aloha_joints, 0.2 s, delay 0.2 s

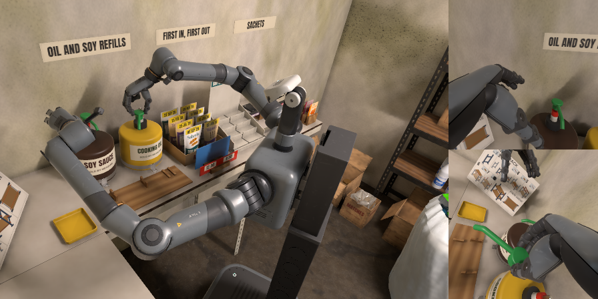R joints 104 46 -67 89 95 -70 26, 609 50 337, 0 0 -100, 72 69 0, 30, tips 17 19 124, 25 66 125, 6 65 125, -14 43 56. L joints 47 73 -17 79 -79 47 -157, 688 276 365, 37 -67 -65, -92 -17 -35, 96, tips 17 13 122, 29 -106 123, 6 -107 125, -18 -107 121. Torso joints 573. Base. Camera -117 908 957, 31 -76 -57, -89 -45 11
[0.824, 1.271, -0.303, 1.378, -1.386, 0.813, -2.747, 1.00, 0.017, 0.013, 0.122, 0.029, -0.106, 0.123, 0.006, -0.107, 0.125, -0.018, -0.107, 0.121, 1.813, 0.810, -1.172, 1.554, 1.660, -1.216, 0.449, 0.31, 0.017, 0.019, 0.124, 0.025, 0.066, 0.125, 0.006, 0.065, 0.125, -0.014, 0.043, 0.056, 0.573, 0.000, 0.000, 0.000]

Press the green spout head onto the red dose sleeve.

[0.825, 1.270, -0.304, 1.377, -1.387, 0.813, -2.748, 1.00, 0.017, 0.013, 0.122, 0.029, -0.106, 0.124, 0.006, -0.107, 0.125, -0.018, -0.107, 0.121, 1.739, 0.789, -1.073, 1.259, 1.859, -1.296, -0.148, 0.16, 0.019, 0.041, 0.119, 0.024, 0.055, 0.122, 0.006, 0.055, 0.121, -0.013, 0.042, 0.056, 0.573, 0.000, 0.000, 0.000]
